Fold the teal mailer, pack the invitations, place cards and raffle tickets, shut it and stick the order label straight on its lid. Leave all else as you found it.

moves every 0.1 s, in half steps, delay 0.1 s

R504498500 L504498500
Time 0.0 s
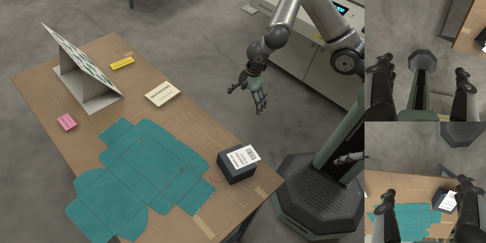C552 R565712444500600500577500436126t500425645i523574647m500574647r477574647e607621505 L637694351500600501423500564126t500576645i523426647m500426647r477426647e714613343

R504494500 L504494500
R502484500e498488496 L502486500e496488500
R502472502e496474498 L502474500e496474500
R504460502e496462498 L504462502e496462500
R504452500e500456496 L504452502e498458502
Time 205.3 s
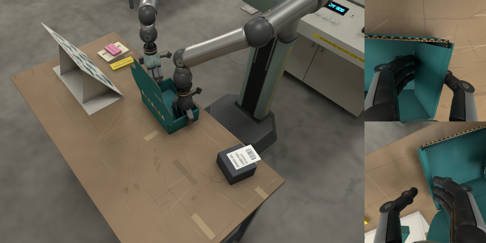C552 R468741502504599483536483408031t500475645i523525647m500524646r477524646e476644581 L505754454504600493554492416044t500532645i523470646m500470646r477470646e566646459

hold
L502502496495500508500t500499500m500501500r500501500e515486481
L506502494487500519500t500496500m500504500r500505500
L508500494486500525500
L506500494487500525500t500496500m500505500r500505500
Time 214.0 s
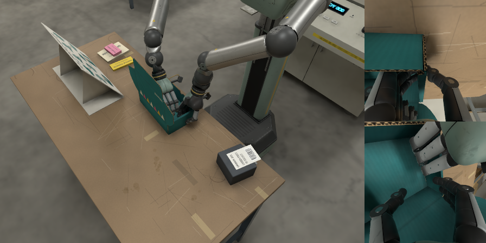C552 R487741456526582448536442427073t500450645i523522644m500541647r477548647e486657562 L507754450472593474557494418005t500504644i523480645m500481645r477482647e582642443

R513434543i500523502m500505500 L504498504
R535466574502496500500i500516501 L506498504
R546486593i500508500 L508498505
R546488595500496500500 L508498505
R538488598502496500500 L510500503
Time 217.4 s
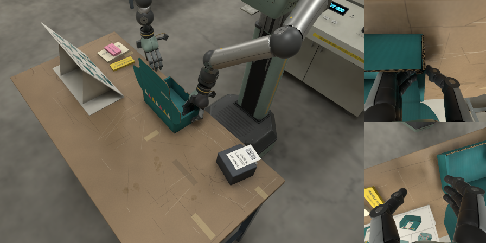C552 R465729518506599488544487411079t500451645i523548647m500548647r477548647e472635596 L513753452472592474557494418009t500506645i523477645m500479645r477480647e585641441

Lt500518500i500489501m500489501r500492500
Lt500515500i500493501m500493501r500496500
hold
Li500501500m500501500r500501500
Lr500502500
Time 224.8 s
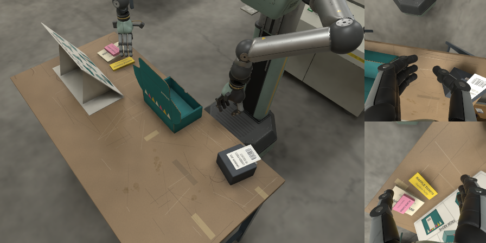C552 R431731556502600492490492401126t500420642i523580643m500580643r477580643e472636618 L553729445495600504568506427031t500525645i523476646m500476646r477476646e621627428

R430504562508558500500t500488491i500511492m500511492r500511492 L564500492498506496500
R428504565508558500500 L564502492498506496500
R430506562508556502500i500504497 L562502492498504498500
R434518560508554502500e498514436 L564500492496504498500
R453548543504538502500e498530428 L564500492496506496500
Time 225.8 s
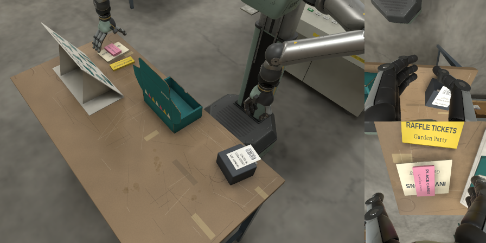C552 R405744579500600500428500431126t500405632i523592634m500592634r477592634e472647599 L580730441500600500563500422031t500525645i523476646m500476646r477476646e646628428

hold
hold
R504500500 L500500498
L500500498
hold
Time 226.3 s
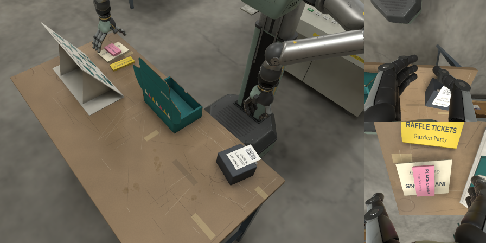C552 R405744578500600500428500431126t500406633i523592634m500592634r477592634e472647600 L579730441500600500563500422031t500525645i523476646m500476646r477476646e646628428

hold
R504528500
R504556498
R504558498500500500500
R504544498
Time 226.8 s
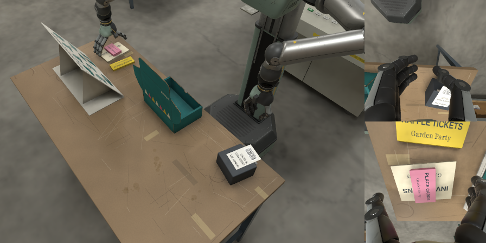C552 R405752578500600500428500431126t500406633i523593634m500592634r477592634e474652594 L579730441500600500563500422031t500525645i523476646m500476646r477476646e646628428

R504530500
R506526504 L502498502
R506526504
R506526504
R504516500500500500500
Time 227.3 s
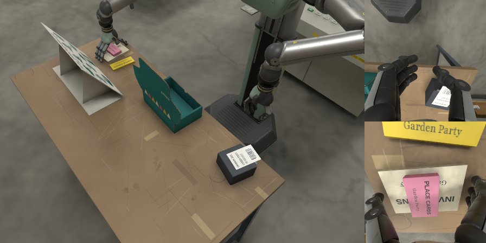C552 R405761578500600500428500431126t500406633i523593634m500592634r477592634e478662587 L579730441500600500563500422031t500525645i523476646m500476646r477476646e646628428

R504504502
hold
hold
R508500504t500504503i500498502m500498502r500498502
R508498504t500507505i500494504m500495504r500494504
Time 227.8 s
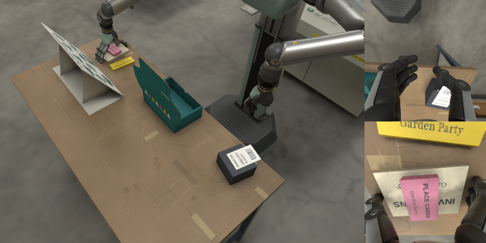C552 R404762578499600500428499431126t500405632i523593634m500592634r477592634e478664587 L579730441500600500563500422031t500525645i523476646m500476646r477476646e645628428

R506496504t500511508i500491507m500491507r500491507
R508496504t500513508i500489507m500488508r500488508
R508498504t500506504i500488508m500486509r500487508
R508500505t500500499i500487508m500486508r500486508
R510500505t500503502i500498501m500497501r500498501
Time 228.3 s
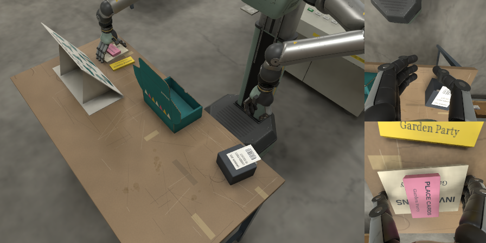C552 R404761577499600500428499431126t500413638i523585640m500585641r477584641e478663587 L580730441500600500563500422031t500525645i523476646m500476646r477476646e645628428

R512500507t500509505i500497501m500496501r500497501
R512500507t500516508i500494502m500493502r500494502
R510498505t500518507i500492503m500491503r500491503
Rt500517507i500491504m500490504r500490504
hold
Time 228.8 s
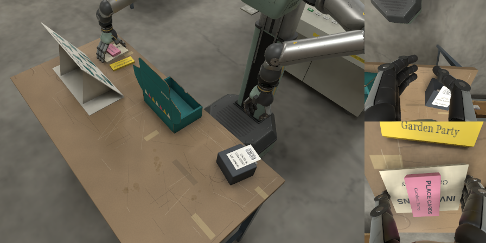C552 R404760578499600500428499431126t500418641i523582642m500581642r477581642e478662587 L579730441500600500563500422031t500525645i523476646m500476646r477476646e645628428

Ri500491504
Rt500515506m500490505
R508496504
R508480504
R508458504
R506424502e476440536
R510398501500498500500e470416570
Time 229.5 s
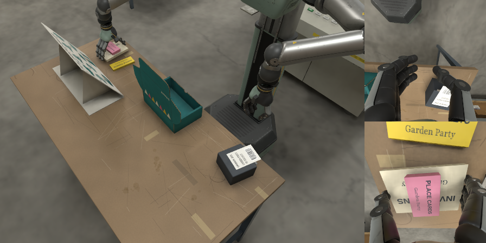C552 R404757578500600500428500431126t500418641i523581642m500581642r477581642e477659588 L579730441500600500563500422031t500525645i523476646m500476646r477476646e646628428

R521390491500488500500e477410582
R537406480500474500500
R550438465500460498500
R559468452500450498500
R563490450500448498500
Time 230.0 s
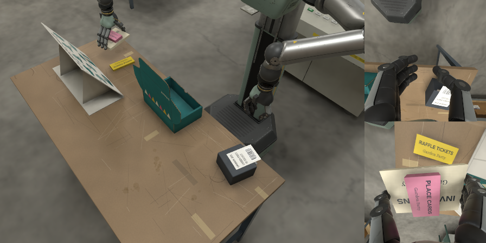C552 R412733572499600500446500416126t500418641i523581642m500581642r477581642e472639609 L579730441500600500563500422031t500525645i523476646m500476646r477476646e646629428

R561494450500448498500
R561496450500446498500
R561498452500448500500
R561498452500448500500e499488486
R561496452500448498500t500514506r500490504e497484480
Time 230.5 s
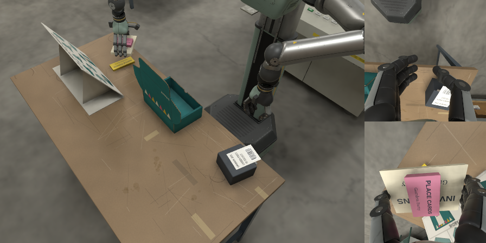C552 R427733559500600501488501401126t500418641i523581642m500581642r477581642e472636612 L579730441500600500563500422031t500525645i523476646m500476646r477476646e646629428

R565496448500446498500
R565498444500446498500
R566496438500448498500
R570496432500452500500
R568498426498462500500
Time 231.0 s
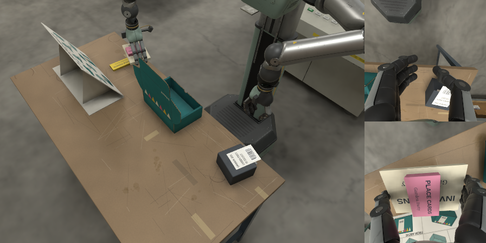C552 R446733542500600501542501409126t500417640i523581642m500581643r477580642e471633605 L579730441500600500563500422031t500525645i523476646m500476646r477476646e645628428

R567498420498470498500
R565498416500480500500e511498419
R561498412500490500500e515496413
R559496410
R557496410
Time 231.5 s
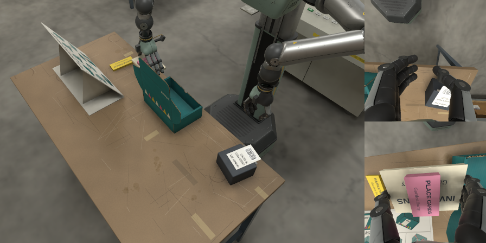C552 R463733518500600501560500420126t500417640i523581642m500581643r477580642e473633587 L579730441500600500563500422031t500525645i523476646m500476646r477476646e645628428

R557500412e532496408
R557498410e542492403
R553494413e543502411
R555496410e551512411
R557498410e558512408
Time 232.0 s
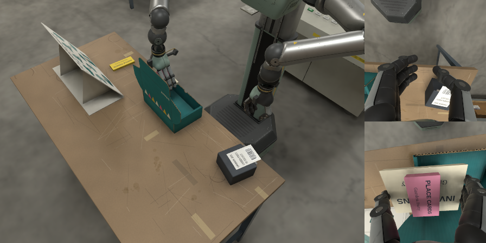C552 R478733493500600501560500420126t500417640i523581642m500581643r477580642e483633563 L579730440500600500563500422031t500525645i523476646m500476646r477476646e646628428

R553500417
R544516431
R535530450
R517522477
hold
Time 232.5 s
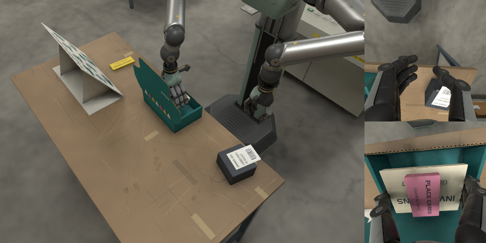C552 R490738474501600501560500420126t500417640i523581642m500581643r477580642e499638543 L580730440500600500563500422031t500525645i523476646m500476646r477476646e645628428

hold
hold
R502496502
hold
R502514504
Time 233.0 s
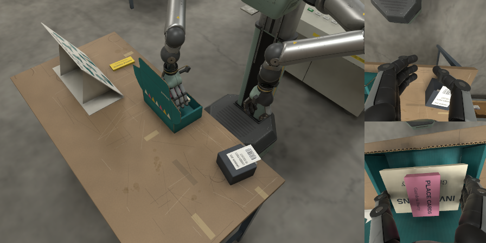C552 R490738473500600500560500420126t500417640i523581642m500581643r477580642e500639542 L579730441500600500563500422031t500525645i523476646m500476646r477476646e645628428

R500544504
R500564504
R500572504
R502562502t500513506r500489505
R502544502
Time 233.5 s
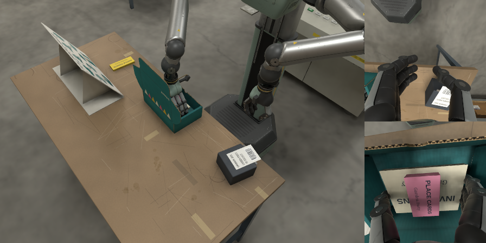C552 R490751473501600501560500420126t500417640i523581642m500581643r477580642e504648539 L579730440500600500563500422031t500525645i523476646m500476646r477476646e645628428

R502528504
R500520506
R500510504t500515506i500494502m500493503r500491503
R500502504
hold
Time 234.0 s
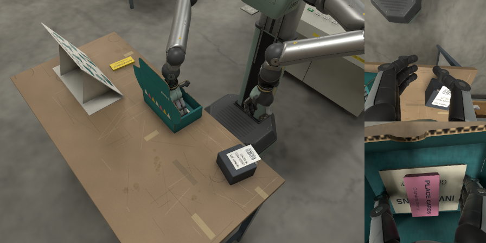C552 R490759473500600500560500420126t500416640i523580643m500580643r477579643e508654538 L579730441500600500563500422031t500525645i523476646m500476646r477476646e645628428

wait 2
R502500504t500507503i500497501m500496501r500495502
Rt500500501i500500501m500500501r500500501
Rt500499500i500501500m500501500r500501500
Ri500501499r500501499
Rt500500499i500501499m500501499
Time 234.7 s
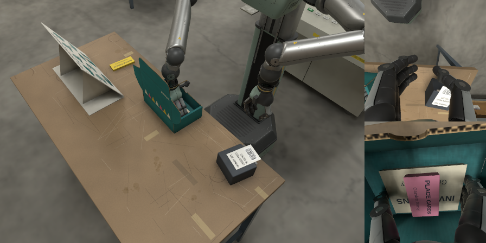C552 R490760473501600500560499420126t500414639i523581642m500582643r477581642e507654538 L579730441500600500563500422031t500525645i523476646m500476646r477476646e645628428

Ri500502499r500501499
Rt500496496i500506496m500506496r500506496
Rt500494495i500507495m500509493r500509494
Rm500509493
R500498506t500497498i500503498m500504497r500503498
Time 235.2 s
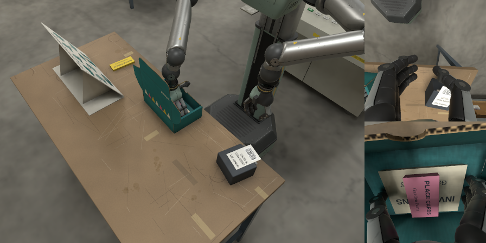C552 R490760473500600500560500420126t500412636i523586639m500587639r477586639e508654538 L579730440500600500563500422031t500525645i523476646m500476646r477476646e645628428

Rt500499500m500501500
Rm500499501
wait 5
R498496508
hold
hold
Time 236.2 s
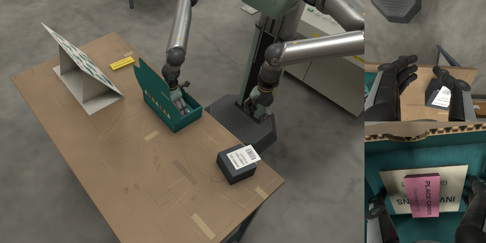C552 R490760473500600501560500420126t500409635i523589637m500590636r477589637e508654538 L579730440500600500563500422031t500525645i523476646m500476646r477476646e645628428

hold
R502476504
R502452504
R500426504
R500412506e477438509
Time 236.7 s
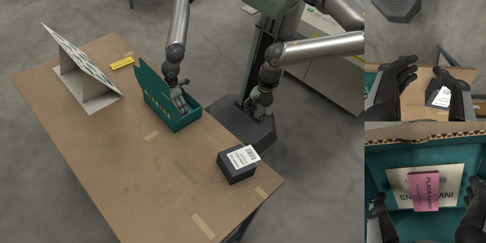C552 R490755473500600500560500420126t500409635i523589637m500590636r477589637e505651539 L579730440500600500563500422031t500525645i523476646m500476646r477476646e645628428

R500404504
R500406504
R502444504
R502482504
hold
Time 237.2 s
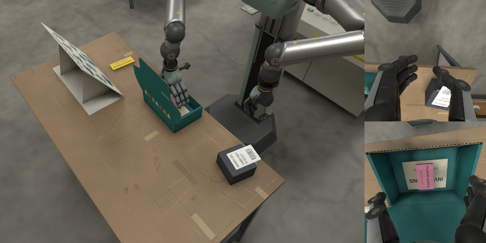C552 R490733473500600500560500420126t500409635i523589637m500590636r477589637e499636543 L580730441500600500563500422031t500525645i523476646m500476646r477476646e645628428

hold
R500498504
R497498510t500501501i500499501m500497502r500499501
R479498541t500505503i500496503m500494504r500496503
R457498577t500508505i500492505m500491506r500493505
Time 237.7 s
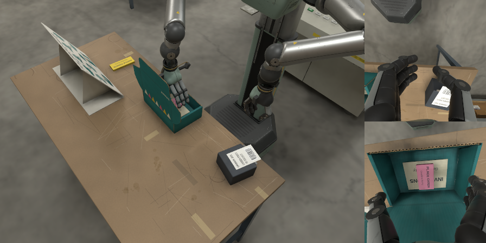C552 R489733474500600500560500420126t500409635i523589637m500590637r477589637e498636543 L579730440500600500563500422031t500525645i523476646m500476646r477476646e645628428

R446498596t500510507i500490507m500489507r500490507
R446498596500500500500t500509506i500489507m500489507r500489507
R448496593t500510506i500489506m500488505r500488506
R449496589t500510504i500489503m500488502r500488503e461486575
R448498591t500510502i500489501m500489500r500489501e466484574
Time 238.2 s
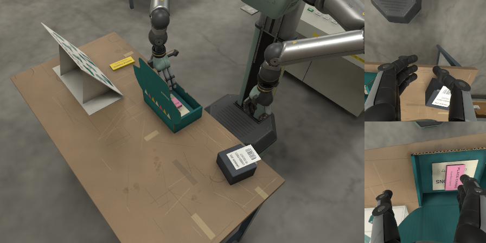C552 R476733497500600500560500420126t500420643i523576645m500575646r477576645e482633565 L579730441500600500563500422031t500525645i523476646m500476646r477476646e645628428

R447498589t500507501i500489500m500490500r500490500
R441498590t500504500i500490500m500491500r500491500
R437500588t500505500i500490500m500490500r500490500
R433498582500502500500t500507500i500490500m500489500r500489500
R429498577t500510500i500489500m500489500r500489500
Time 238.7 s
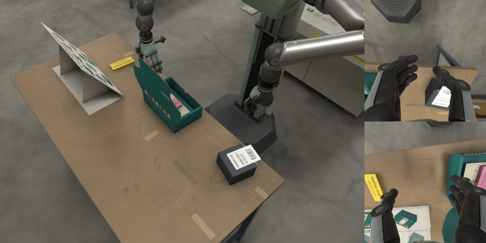C552 R462733518500600500560500420111t500430645i523560647m500559647r477561647e474630586 L579730441500600500563500422031t500525645i523476646m500476646r477476646e646628428

R424498571500504500500t500511500i500495500m500495500r500495500
R424498567t500511500i500495500m500495500r500495500e498496526
R420498567500504500500t500510500i500496500r500496500
R418498567t500510499
R420500567500502500500t500502500m500497500r500497500
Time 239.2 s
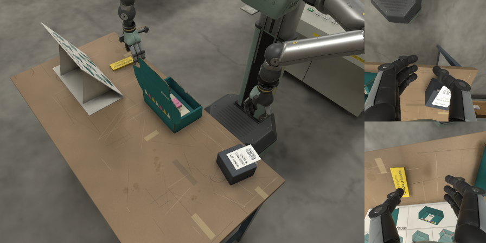C552 R439733540500600500558500418084t500445645i523548647m500547647r477548647e472630599 L579730441500600500563500422031t500525645i523476646m500476646r477476646e646628428

R424508565502504500500t500499500m500499500r500499500
R443540548t500501500
R468566528r500499500
R485550515t500509500i500496500m500497500r500496500
Rt500502500i500499500m500501500r500501500
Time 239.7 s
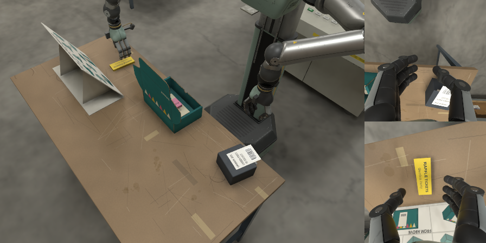C552 R421741554501600501556500417079t500449645i523546647m500545647r477546647e472636598 L579730441500600500563500422031t500525645i523476646m500476646r477476646e646628428

Rt500502500r500501500
hold
Ri500501500
hold
R502500500
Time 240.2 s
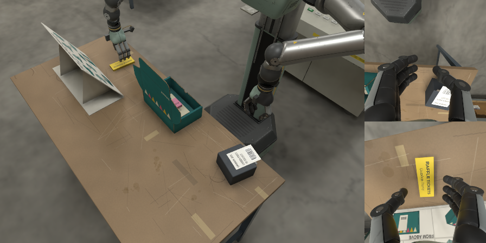C552 R421743555500600501556501417076t500452645i523545647m500546647r477546647e472638598 L579730441500600500563500422031t500525645i523476646m500476646r477476646e646628428

R502500498
hold
hold
hold
R502532500
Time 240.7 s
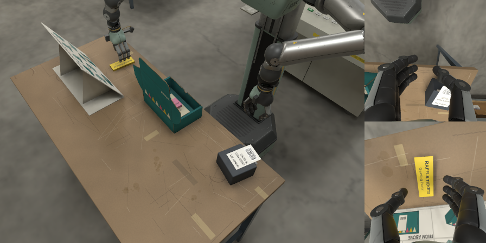C552 R420743554500600501556501417076t500452645i523545647m500546647r477546647e472638597 L579730441500600500563500422031t500525645i523476646m500476646r477476646e646628428

R502564498498502500500
R502562500
R502544500
R502534502
R502528502
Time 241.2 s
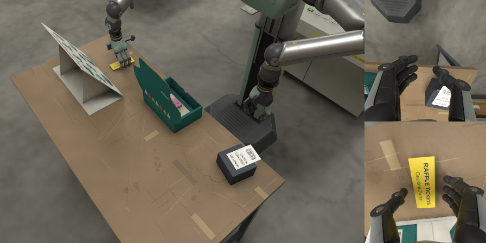C552 R420756553500600500555500417076t500452645i523545647m500546647r477546647e473646593 L579730441500600500563500422031t500525645i523476646m500476646r477476646e646628428

R504516502
hold
R502506502i500501500
hold
Rt500501500i500498500m500498500r500498500
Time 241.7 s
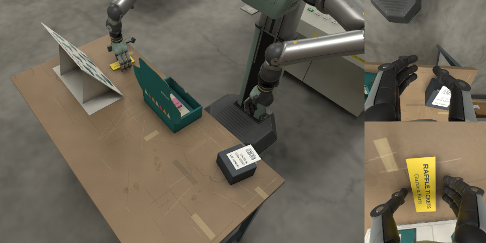C552 R420759553500600499555499417075t500452645i523545646m500546646r477545646e474649592 L579730441500600500563500422031t500525645i523476646m500476646r477476646e645628428

Rt500505500i500495500m500495500r500494500
Rt500508500i500491500m500491500r500491500
Rt500511499i500488500m500488500r500488500
Rt500511499i500488500m500488500r500488500
Rt500512500i500488500m500488500r500488500
Rt500512500i500488500m500488500r500488500
